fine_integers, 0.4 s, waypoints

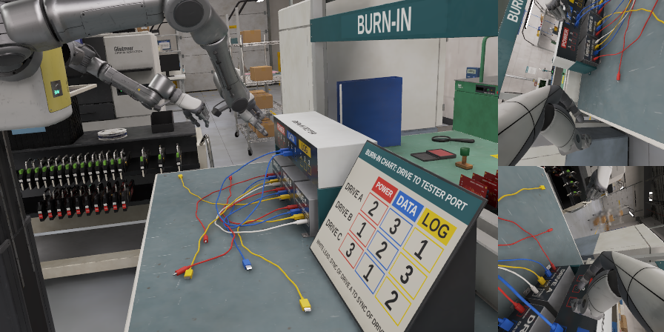R 693 169 235, 59 -4 -81, 3 100 -3, 11, tips 15 31 134, 17 70 135, 7 47 80, -11 44 72. L 509 593 203, 34 45 -82, -80 59 -1, 15, tips 15 -29 134, 17 -72 135, 7 -47 80, -11 -43 71. Base. Camera 458 -1207 523, 12 95 -28, 99 -15 -7
69329,16922,23503,208,25105,-449,1098,1536,3125,13440,1665,6990,13537,659,4696,8002,-1068,4370,7155,50913,59346,20266,-11635,23022,3528,1475,1496,-2884,13444,1653,-7232,13526,673,-4725,8004,-1110,-4324,7126,0,0,0

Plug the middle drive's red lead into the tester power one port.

69357,16233,23575,235,25109,-357,1149,1501,3175,13437,1649,6963,13529,647,4705,8037,-1067,4365,7120,50919,58694,20649,-11589,22981,3630,1500,1543,-2874,13445,1633,-7305,13527,661,-4724,7994,-1107,-4328,7047,-3,-139,-6
